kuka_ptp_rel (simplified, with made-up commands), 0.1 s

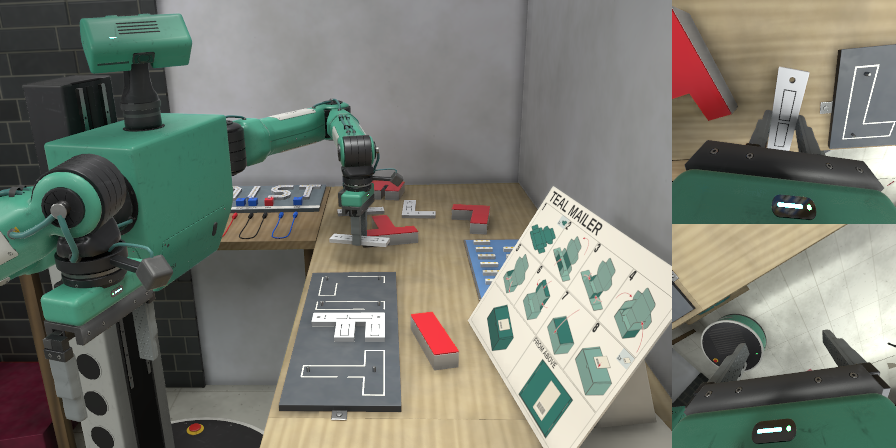R joints -26 88 52 109 97 -115 19, 404 -562 223, 0 0 -100, 0 -100 0, 110. L joints 90 73 -91 137 89 -89 65, 389 304 63, 0 0 -100, 3 -100 0, 35. Torso joints 516. Base. Camera 862 -1034 606, -35 87 -34, 93 35 -4

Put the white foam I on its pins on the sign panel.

R: PTP_REL {A1 0.04, A2 -0.04, A3 0.05, A4 0.11, A5 0.01, A6 -0.06, A7 0.08}
L: PTP_REL {A1 -0.01, A2 -3.99, A3 0.72, A4 -1.04, A5 0.60, A6 -0.28, A7 4.24}
L: GRIP(25.9)
